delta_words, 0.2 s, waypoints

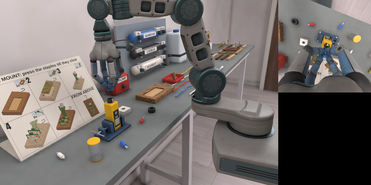R -131 248 736, 0 100 0, -90 0 -44, 10, tips 0 -15 158, 15 0 157, 0 14 158, -14 0 157. Base. Camera 1307, -3 37 93, 100 7 0

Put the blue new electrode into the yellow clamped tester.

R left 2 down 10 near 9 tipaway 0 close 10t500511495i486500493m500482490r516500491 B500500500
